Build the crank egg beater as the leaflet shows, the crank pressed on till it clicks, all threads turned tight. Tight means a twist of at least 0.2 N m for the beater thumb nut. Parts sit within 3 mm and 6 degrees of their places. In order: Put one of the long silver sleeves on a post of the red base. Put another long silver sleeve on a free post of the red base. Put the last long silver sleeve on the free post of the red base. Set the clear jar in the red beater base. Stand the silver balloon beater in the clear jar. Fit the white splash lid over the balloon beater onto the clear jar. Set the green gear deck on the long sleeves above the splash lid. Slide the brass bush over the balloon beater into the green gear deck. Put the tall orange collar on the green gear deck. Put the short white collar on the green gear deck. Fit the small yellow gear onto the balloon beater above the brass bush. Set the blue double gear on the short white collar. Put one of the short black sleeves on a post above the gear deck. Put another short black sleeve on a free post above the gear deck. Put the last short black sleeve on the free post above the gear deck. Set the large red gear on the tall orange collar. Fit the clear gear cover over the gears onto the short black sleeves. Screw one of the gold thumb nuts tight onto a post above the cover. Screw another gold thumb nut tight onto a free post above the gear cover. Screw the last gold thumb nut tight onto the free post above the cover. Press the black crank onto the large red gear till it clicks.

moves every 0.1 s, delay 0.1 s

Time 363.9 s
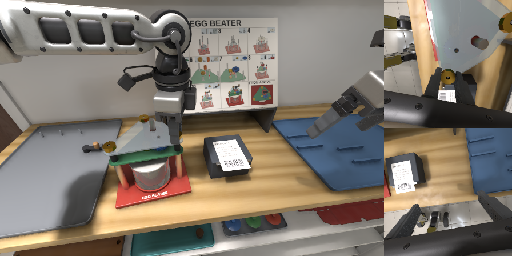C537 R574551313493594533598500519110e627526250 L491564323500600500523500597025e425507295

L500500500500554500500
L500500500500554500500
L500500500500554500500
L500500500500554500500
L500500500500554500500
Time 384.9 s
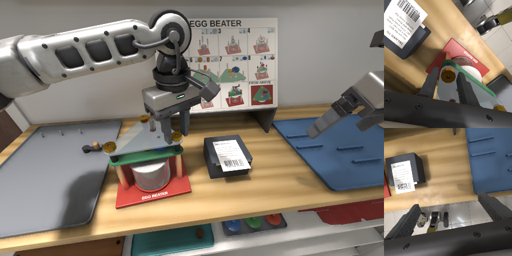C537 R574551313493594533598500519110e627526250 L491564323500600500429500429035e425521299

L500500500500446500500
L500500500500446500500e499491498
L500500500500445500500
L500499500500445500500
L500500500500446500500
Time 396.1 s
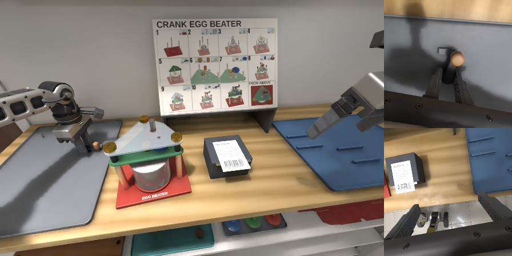C537 R574552313493594533598500519110e627526249 L408604352500600500499500400023e394538282

L502480499
L509470496500498500500
L518465492500496500500
L528464488500495500500
L535467485499494500500
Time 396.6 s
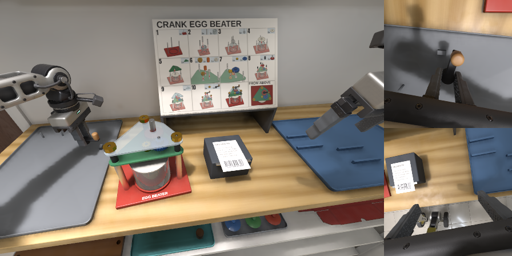C537 R574552313493594533598500519110e627526249 L413590350500600501503501400023e392533281

L538468483499494500500
L539468483500494500500
L539468483500493500500
L539469483499493500500
L539469484499494499500
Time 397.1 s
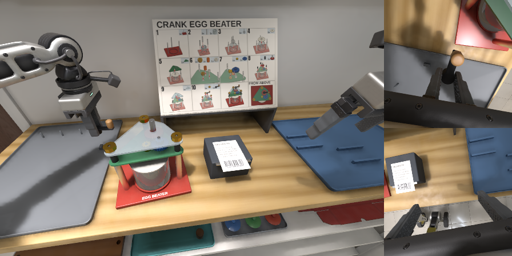C537 R574552313493594533598500519110e627526249 L434572341499600501515501401023e393526281

L539468484500494499500
L539468484500494500500
L538469484500493500500e517481509
L536471484499494500500e518480508
L532476486500495500500
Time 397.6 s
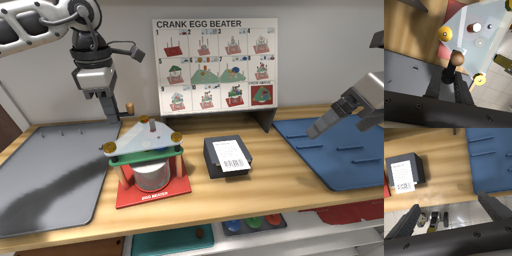C537 R574552313493594533598500519110e627526249 L454555332500600501526501404023e400517286

L522492491500496500500
L511506495
L503509498
hold
hold
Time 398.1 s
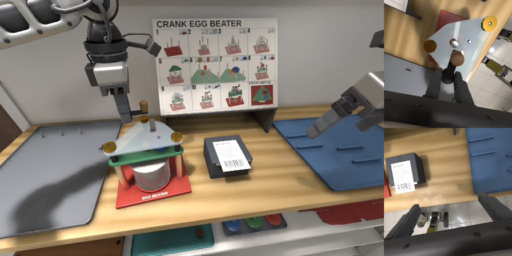C537 R574551313493594533598500519110e627526249 L463553328499600500531500405023e405514288

hold
L508500503
L517501506
L525502509
L528503510
L522505507
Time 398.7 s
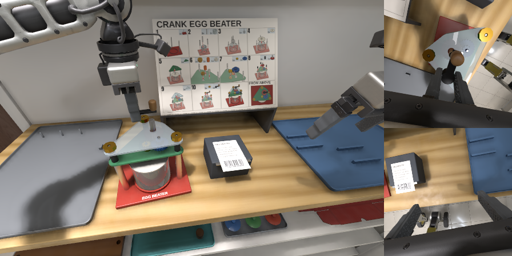C537 R574551313493594533598500519110e627526249 L469554330499600500531500405023e410514291

L513507504
L505507502
L502507501
L501507500
L500507500
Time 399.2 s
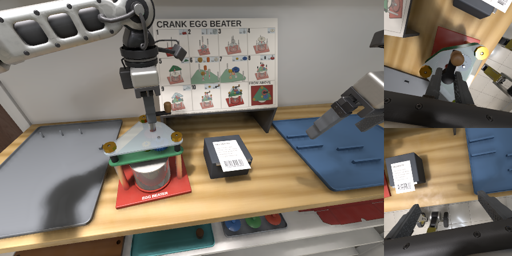C537 R574551313493594533598500519110e627526249 L476557333500600500531500405023e416515294

hold
hold
L500500499
hold
hold
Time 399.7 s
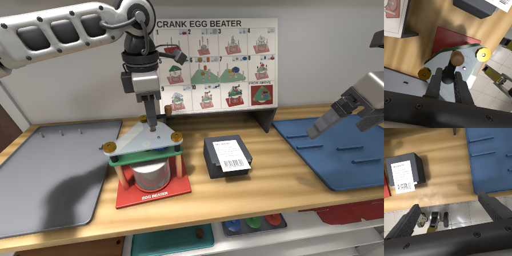C537 R574551313493594533598500519110e627526249 L476559333500600500531500405023e416516294

L500502500
L500505500
L500506500
L500508500
L500511501
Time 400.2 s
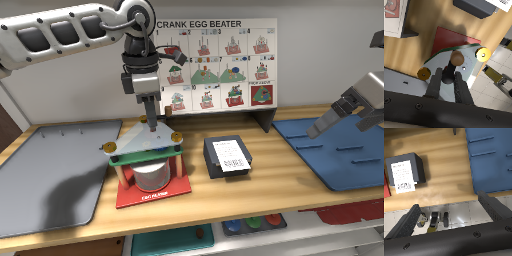C537 R574551313493594534598500519110e627526250 L476559333500600501531501405023e416516295

L500513501
hold
hold
L500509500
L500506500
L500503500
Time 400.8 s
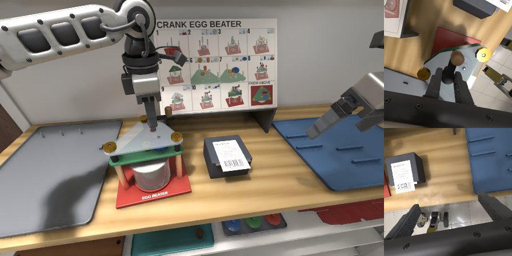C537 R574551313493594534598500519110e627526250 L476559333500600501531501405023e416516295

L500500500
L500498500
L500495499
hold
hold
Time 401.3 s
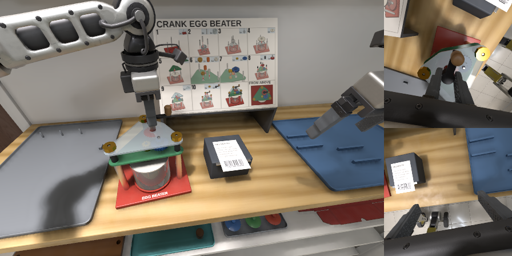C537 R574551313493594533598500519110e627526249 L476558332499600500531500405023e416516294

hold
L501501500500500499500
L502504500
L503504500
hold
L502502500
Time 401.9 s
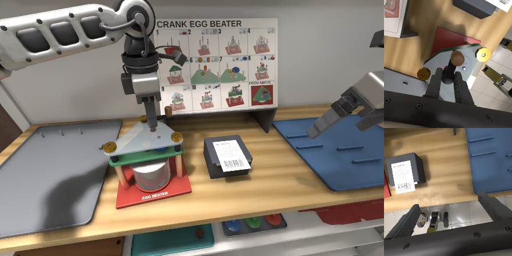C537 R574551313493594534598500519110e627526250 L476559332500600500531500405023e416516295

hold
L500500500500500500500
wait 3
L501500500500500500513
hold
hold
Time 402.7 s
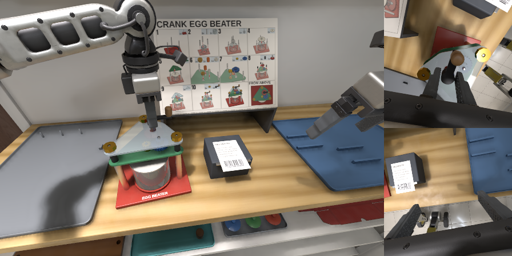C537 R574551313493594533598500519110e627526249 L476559332500600500531501405036e416516295

hold
hold
L500494500500500499500
L501486500
L500475500
L500466499
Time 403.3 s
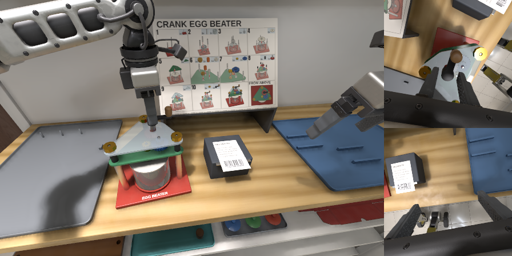C537 R574551313493594533598500519110e627526249 L476555332500600500531500405036e416515294

L500461491e503474492
L502463481e500468487
L503472469e494470483
L505484460e490480485
L505491457e489488488
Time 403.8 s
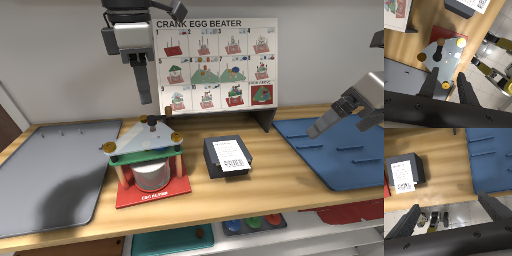C537 R574551313493594533598500519110e627526250 L477538322500600501531501405036e416502289

L505493461e491492491
L504494469e495494493
L503496478e497496495
L502498488e498498498
Le499499500
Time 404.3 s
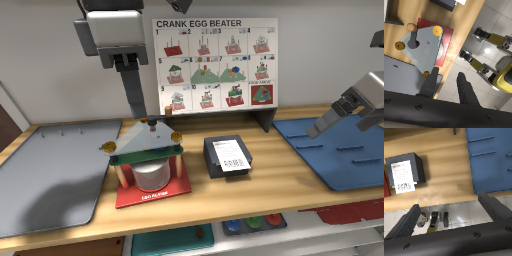C537 R574551313493594533598500519110e627526250 L479534306500600501531501405036e412497284

hold
L500501500
hold
hold
hold
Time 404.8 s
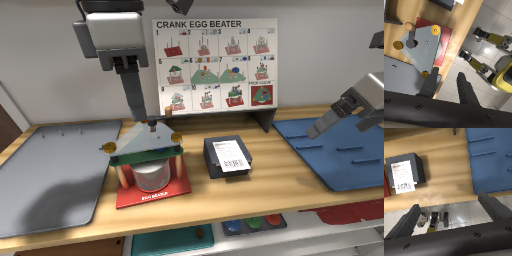C537 R574552313493594533598500519110e627526249 L479535305501600500531500405036e412497284

hold
hold
hold
hold
hold
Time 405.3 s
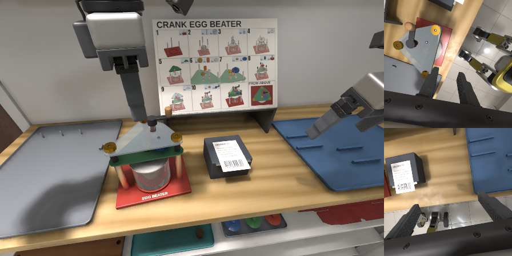C537 R574552313493594533598500519110e627526249 L479535305501600500531500405036e412497284

done
